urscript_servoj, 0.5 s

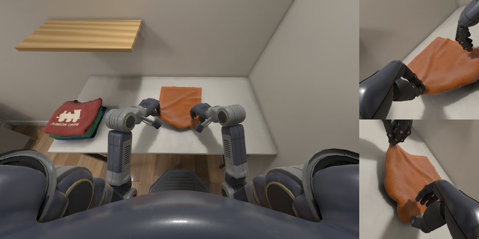R joints -6 4 -5 122 14 -88 -17, 404 -88 51, 4 3 -100, 84 53 5, 35, tips 15 21 124, 21 72 125, 4 72 125, -12 72 122, -28 75 109. L joints -1 0 -7 128 11 -80 -7, 421 107 82, 18 -13 -98, -93 31 -21, 0, tips 11 -44 125, 20 -47 125, 4 -59 127, -13 -48 122, -27 -49 109. Torso joints 520. Base. Head 0 60. Camera 99 0 585, 50 0 -87, 0 -100 0
servoj([-0.1069, 0.0619, -0.0801, 2.1357, 0.2445, -1.5347, -0.3008]) # right
rq_move(161) # right
set_thumb([0.015, 0.021, 0.124]) # right
set_index([0.021, 0.072, 0.125]) # right
set_middle([0.004, 0.072, 0.125]) # right
set_ring([-0.012, 0.072, 0.122]) # right
set_little([-0.028, 0.075, 0.109]) # right
servoj([-0.0180, -0.0014, -0.1188, 2.2306, 0.1940, -1.3890, -0.1215]) # left
rq_move(255) # left
set_thumb([0.011, -0.044, 0.125]) # left
set_index([0.020, -0.047, 0.125]) # left
set_middle([0.004, -0.059, 0.127]) # left
set_ring([-0.013, -0.048, 0.122]) # left
set_little([-0.027, -0.049, 0.109]) # left
set_torso([0.520])
set_base([0.000, 0.000, 0.0000])
set_head([-0.0015, 1.0456])

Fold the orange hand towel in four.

servoj([-0.1206, -0.0091, -0.0939, 2.0819, 0.2312, -1.4117, -0.3174]) # right
set_thumb([0.015, 0.022, 0.124]) # right
set_thumb([0.019, -0.075, 0.111]) # left
set_index([0.019, -0.032, 0.117]) # left
set_middle([0.005, -0.046, 0.121]) # left
set_ring([-0.013, -0.048, 0.121]) # left
set_head([-0.0028, 1.0436])
